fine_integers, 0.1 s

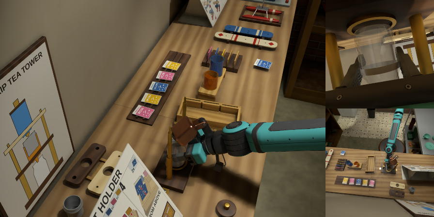R 536 381 72, 57 68 -47, -77 64 0, 57. Base. Camera -120 723 918, 67 -32 -67, -43 -90 0
53638,38066,7194,-8868,19109,5366,5694,0,0,0

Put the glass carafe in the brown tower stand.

53585,38074,6415,-8877,19123,5356,4805,-5,12,-1
